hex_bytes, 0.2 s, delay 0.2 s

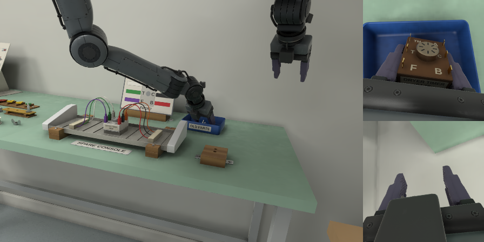R 330 64 752, 36 79 50, -82 0 57, 64. L 121 304 996, 37 74 56, 84 0 -54, 62. Base. Camera 309, 2 30 95, 100 -7 0

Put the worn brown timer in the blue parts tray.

8008008008008008005067DE802827800800800726800800800
